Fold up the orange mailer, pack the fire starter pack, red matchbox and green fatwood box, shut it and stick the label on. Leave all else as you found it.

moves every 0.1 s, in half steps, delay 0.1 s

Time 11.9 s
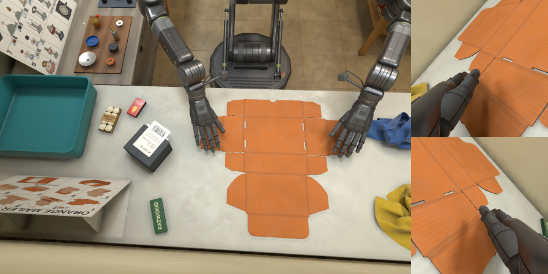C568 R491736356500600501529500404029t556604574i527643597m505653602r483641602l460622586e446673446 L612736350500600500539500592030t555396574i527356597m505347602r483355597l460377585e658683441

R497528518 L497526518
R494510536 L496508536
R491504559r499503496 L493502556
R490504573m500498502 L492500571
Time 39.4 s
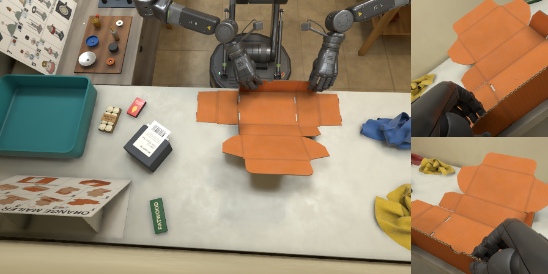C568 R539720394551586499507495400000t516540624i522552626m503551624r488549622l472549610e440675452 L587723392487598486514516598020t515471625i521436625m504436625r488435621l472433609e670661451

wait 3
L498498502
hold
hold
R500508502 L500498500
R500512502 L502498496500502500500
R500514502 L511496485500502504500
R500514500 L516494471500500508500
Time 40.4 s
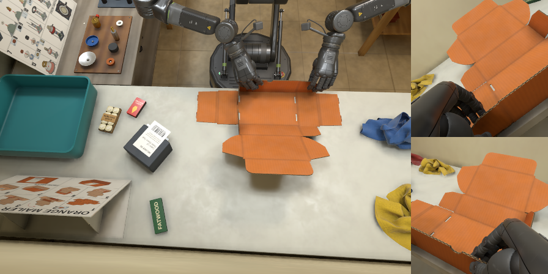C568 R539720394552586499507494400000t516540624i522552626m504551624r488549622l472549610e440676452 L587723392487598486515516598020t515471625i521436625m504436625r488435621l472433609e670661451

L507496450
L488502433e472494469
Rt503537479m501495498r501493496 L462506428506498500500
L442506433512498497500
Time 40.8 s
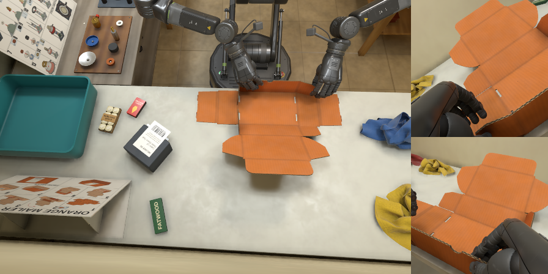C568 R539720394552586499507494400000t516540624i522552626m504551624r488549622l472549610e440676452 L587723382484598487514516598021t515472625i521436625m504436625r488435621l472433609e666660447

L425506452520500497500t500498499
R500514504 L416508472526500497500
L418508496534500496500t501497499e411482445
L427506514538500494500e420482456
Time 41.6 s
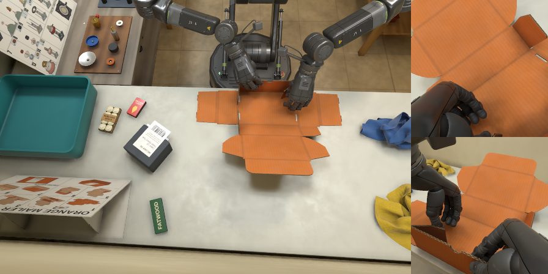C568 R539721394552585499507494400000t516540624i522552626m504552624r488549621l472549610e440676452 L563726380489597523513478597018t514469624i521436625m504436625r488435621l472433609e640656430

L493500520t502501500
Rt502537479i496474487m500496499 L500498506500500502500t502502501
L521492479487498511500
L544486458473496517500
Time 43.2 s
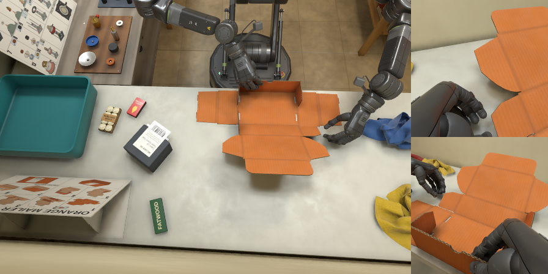C568 R539721394552585499507494400000t516540624i522552626m504552625r488549621l472549610e440676452 L594729347443582507513500599020t515471625i521436625m504436625r488435621l472433609e656679439

L468450572498500498500e546448528
L464436580497498490500
L446450579497496480500
Rt501537479i496473486 L423470556493494474500
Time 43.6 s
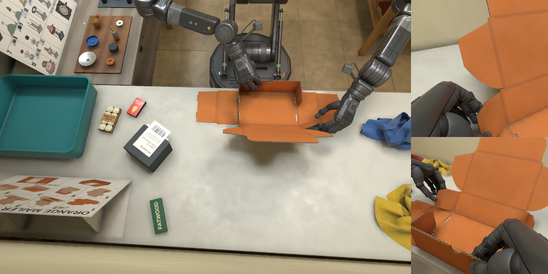C568 R539720394552586499507494400000t516540624i522552626m504552625r488549621l472549610e440676452 L587721359446584506512501599020t515471625i521435625m504436625r488435621l472433609e663668443

L414488531485490473500
L406504505476484471500i499502500
L411516487468478468500
L422526472462474466500
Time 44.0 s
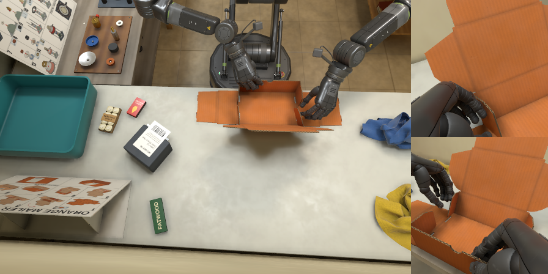C568 R539720394552586499507494400000t516540624i522552626m504552625r488549621l472549610e440676452 L572720364462592493505510599020t515471625i521436625m504436625r488435621l472433609e653664436

L438532467462472470500
L458530470471476478500i501499500
L473528477479482485500
Li501498500
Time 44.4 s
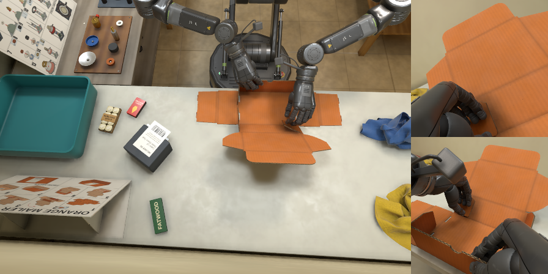C568 R539721394552585499507494400000t516540624i522552626m504552625r488549621l472549610e440676452 L562726358482593468493531595019t515471625i521437625m504436625r488435621l472433609e638670428

R500512502 L498502496496496496500
R500506502 L512468501e508476502
R500500504 L527436515502506500500e537454514
R501498514 L559408557514528501500i500499500e599430549
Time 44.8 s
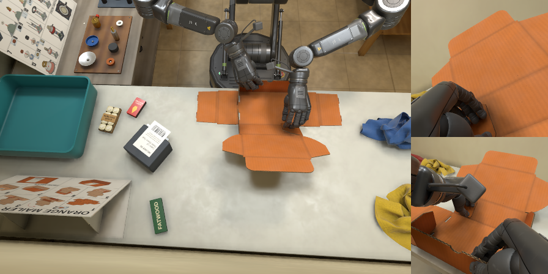C568 R539720394552586499507495400000t516540624i522552626m504552625r488549621l472549610e440675452 L562724356485592464492535593020t515471625i521436625m504436625r488435621l472433609e639668429

R501500526 L584398604526554505500e645418588
R504500540 L580416618524572503500
R505500550502502500500 L553452599510582497500
R502498544 L530482571498578494500i500501500
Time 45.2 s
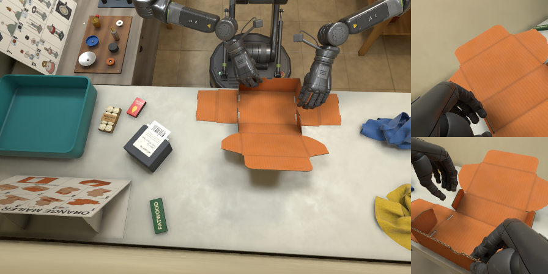C568 R539720399551586499507495400000t515540624i522552626m504552625r487550622l472549610e438676453 L575708374476596483524523594020t515471625i521435625m504436625r488435621l472433609e663656445

R500500534e494498506 L521494553494572494500
R501500524 L516496545494562496500
R501500516 L512494529496542498500
hold
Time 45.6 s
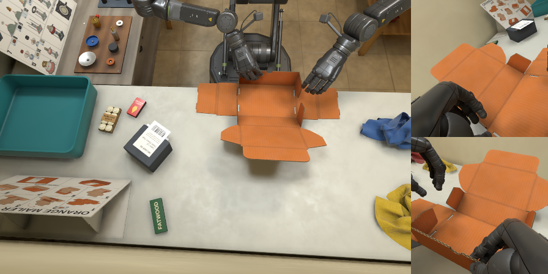C568 R539720405551586499506495400000t515540624i522552626m504552625r487550622l472549610e437676455 L579707384474596491563524574020t515471625i521436625m504436625r488435621l472433609e670655453

R500500504500500500500 L500498504
hold
hold
hold
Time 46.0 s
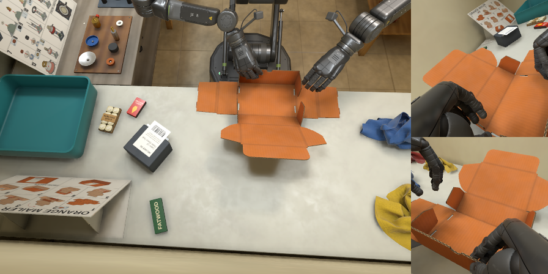C568 R539720405551586499506495400000t515540624i522552626m504552625r487550622l472549610e437676455 L579706385473596492566524571020t515471625i521436625m504436625r488435621l472433609e671655453

hold
Li500499500
Lt512495500i500490502m500496502r500499501
Lt536479492i502466499m500475505r499489503l499496500
Lt549460478i504442488m500444499r497460501l494482499
Lt538447463i504439476m500431486r496443492l491465492
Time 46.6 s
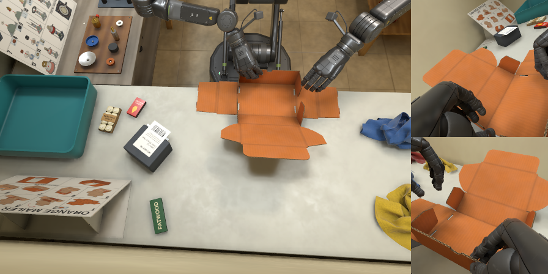C568 R539720405551586499506495400000t515540624i522552626m504552625r487550622l472549610e437676455 L579707385473596492566524571027t540460622i522414627m504421629r487429624l472431609e671655453

Ri497474487r502491495 Lt506443456i503457476m501438473r496438477l488454480
Li502478482l492464479
Lt487481486i501490490l497480484
Lt492495498m500495495r500493492l501492492
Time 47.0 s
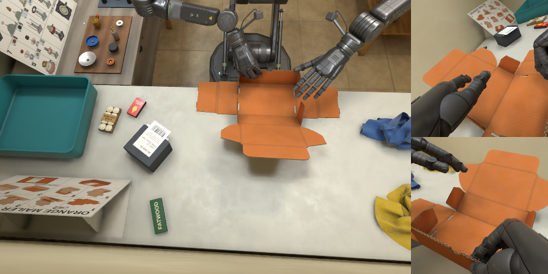C568 R540720405551586499506495400000t515540624i521552626m504552625r488550621l472549610e437676455 L579707385473596492566524571029t560399575i526360600m504349605r483361604l459382591e671655453

R498498502502500500500r501492496 Lt497498499r500495495l501496496
R498498500506500500500 Ll500498498
R498498498510498499500 Lt501501500
R498500498514498499500 Lt501501500r500499499
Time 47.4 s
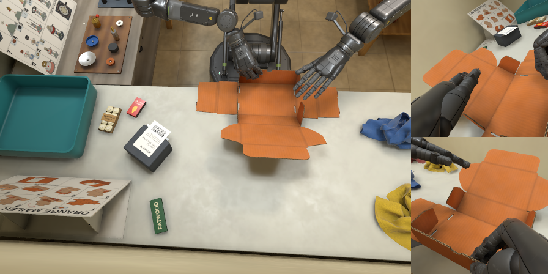C568 R539720405552586501506497400000t514540624i521552626m504552625r488550621l472549610e437676454 L579707385473596492566524571029t556396574i527357597m504346602r482355597l460377585e671655453

R498498498516498499500 Lt499500500r500499498
R498500498516498499500
R498498498516496499500 Lt499499500
Lr500499498
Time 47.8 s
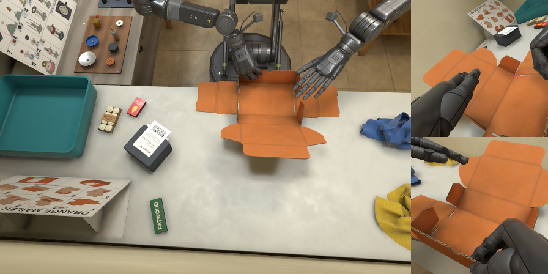C568 R539720405552585509508506401000t514539624i521551626m504552625r488550621l472549610e438674454 L579707385473596492566524571030t555396574i527357597m504346602r483356599l460377585e671655453

hold
R500500502
Lt501500500
Lr500497497
R500500502504500500500 L498502498504506504500
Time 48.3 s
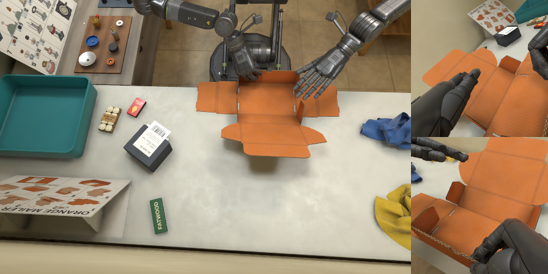C568 R539720405552585512509509401000t514539624i521551626m504552625r488550621l472549610e438673454 L579707385473596492566524571030t557396574i527357597m504346602r483357600l460377585e671655453

R500500500506500500500 L497510488513518509500e493540484
R500500500508500500500 L497516478521528517500t499500500r499498497e487572475
R500500498510500499500 L497518474525534521500r500499499e474586463
R500500498512500499500 L495520472529538524500r499500500
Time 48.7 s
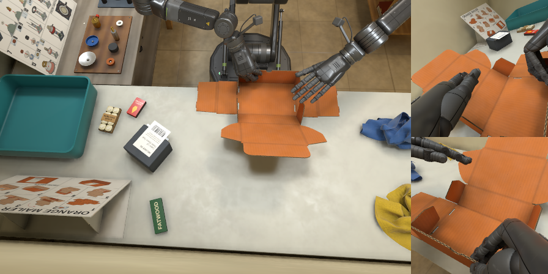C568 R539720404552584516509513401000t514540624i521551626m504552625r488550621l472549610e439673453 L579709382465593508574523563030t556396574i527357597m504346602r482354596l460377585e668665448

R500500500512500499500 L492524470531542526500r500501501
R498500500512500499500t504538478i498476488 L490526468534544530500r500500499
Re506490496 L491534474532542528500r500500499
R500498502506498500500 L491546486529540524500r500501500e391572444
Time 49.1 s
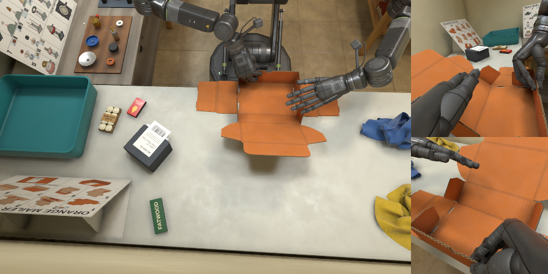C568 R539720404552583521509519402000t514539624i521551626m504552625r488550621l472549610e439672452 L577714378455581538585526546030t556396574i527357597m504346602r482354596l460377585e654679437

L492552496525534521500r500501501e385570452
R500500502502500500500 L496550508519522513500e421556474
L499536516506510506500e474530497
L504528530486502501500e535520522
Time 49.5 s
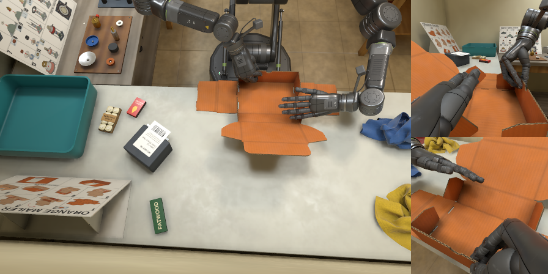C568 R539720404552582522510520402000t514539624i521551626m504552625r488550621l472549610e439671452 L576723379455571554589530535030t556396574i527357597m504346602r482355597l460377585e640689432

L504524542466500500500e570518540
L505522548454500502500e583518556
L505528550450500503500e577520558
L502534546452500503500l500501501e565522555
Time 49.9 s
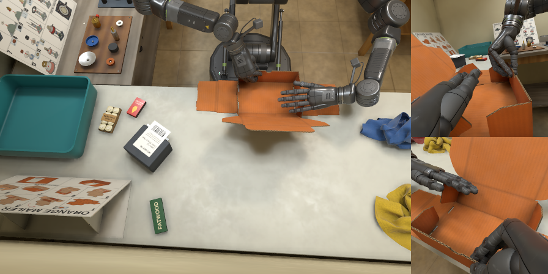C568 R539720404552582522510520402000t514539624i521551626m504552625r488550621l472549610e439671452 L576728386454582534588539525030t556396574i527357597m504346602r482355597l460376584e654692441

L502538538456500502500e549522549
L501538522460500502500l500501502e532522538
L500538506464498502500l500501502
L494532498476498501500
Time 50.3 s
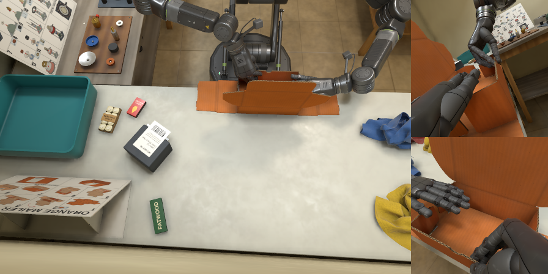C568 R539720404552582522509520402000t514539624i521551626m504552625r488550621l472549610e440671452 L576734389452587510588546513030t556396574i527357597m504346602r482355597l461375583e661696449

L488526497l499503503
L480522499t499500501
L478522499t499500502
Rt505539478 L484520501l498502502
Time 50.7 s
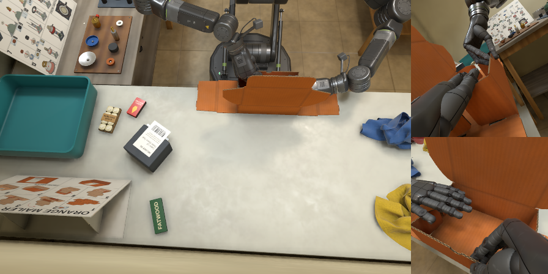C568 R539720404552582522509520402000t514539624i521551626m504552625r488550621l472549610e440671452 L573735388451587505587548511029t556395573i527357597m504346602r482355597l461377584e660698449

Lt499501503
L498520502504500496500l499502503
hold
Ll499503503
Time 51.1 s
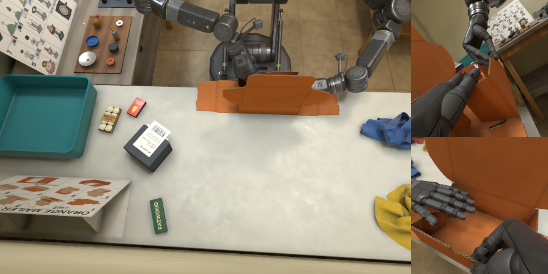C568 R539720404552582522509520402000t514539624i521551626m504552625r488550621l472549610e440671452 L572735388451587504587548510029t557396573i527357597m504346602r482355597l460376584e660698448

Lt498501503l499502502
Lt498501503
Rt502522491i499487495m500498499r501496498 L500520500t499502503l499502502
Rt500501500i500501500m500499500r500499500 Lt498502504
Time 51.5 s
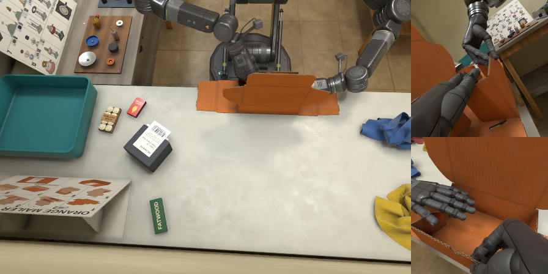C568 R539720404552582522509520402000t514539624i521552626m504552625r488550621l472549610e440671452 L572735388452587505587548510029t556396573i527357597m504346602r482355597l460377585e660698448

Rt500499500m500501500r500501500l500501500
Rt500499500i499502500m500502500r500502500l500502500 Lt498501503
Rt500499499i500505501m500503500r500503500l500503500 Lt498501503
Rt500498499m500503500r500503500l500504500
